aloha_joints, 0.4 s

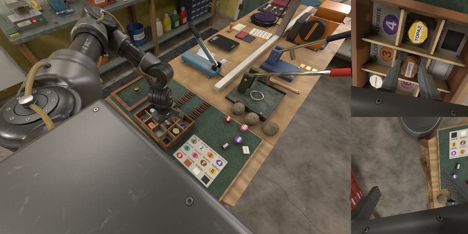R joints 130 36 -86 143 -78 41 -157, 326 -209 415, 0 0 -100, 0 100 0, 110. L joints 87 55 -124 127 -57 -28 -117, 376 347 62, 11 0 -99, -99 4 -11, 31. Torso joints 882. Base. Head 42 55. Camera 104 48 686, 42 38 -82, 67 -74 0
[1.521, 0.958, -2.157, 2.209, -1.003, -0.485, -2.050, 0.28, 2.274, 0.637, -1.498, 2.502, -1.360, 0.721, -2.745, 1.00, 0.882, 0.000, 0.000, 0.000, 0.733, 0.965]

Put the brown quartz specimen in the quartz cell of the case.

[1.481, 0.921, -2.116, 2.115, -1.043, -0.369, -2.071, 0.20, 2.272, 0.638, -1.498, 2.505, -1.359, 0.718, -2.743, 1.00, 0.883, 0.000, 0.000, 0.000, 0.733, 0.964]
